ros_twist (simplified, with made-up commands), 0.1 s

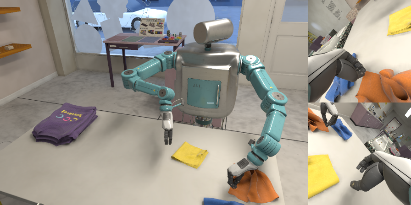R 550 -103 933, 0 0 -100, 97 25 0, 40, tips 15 19 124, 21 75 125, 4 74 125. L 664 218 848, 1 -2 -100, -57 82 -2, 0, tips 14 -45 122, 22 -52 126, 3 -49 124. Base. Camera 1393 143 1618, -82 -31 -48, -33 94 -4

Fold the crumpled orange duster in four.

right_twist: {linear: {x: 0.000, y: 0.000, z: 0.000}, angular: {x: 0.00, y: 0.00, z: 0.00}}
right_gripper: {position: 0.041}
right_thumb: {thumb_x: 0.000, thumb_y: 0.000, thumb_z: 0.000}
right_index: {index_x: 0.000, index_y: 0.000, index_z: 0.000}
right_middle: {middle_x: 0.000, middle_y: 0.000, middle_z: 0.000}
left_twist: {linear: {x: -0.010, y: -0.002, z: 0.030}, angular: {x: 0.08, y: 0.03, z: 0.61}}
left_gripper: {position: 0.000}
left_thumb: {thumb_x: -0.001, thumb_y: 0.032, thumb_z: -0.001}
left_index: {index_x: 0.000, index_y: -0.029, index_z: 0.000}
left_middle: {middle_x: -0.001, middle_y: -0.021, middle_z: 0.000}
cmd_vel: {linear: {x: 0.000, y: 0.000}, angular: {z: 0.00}}
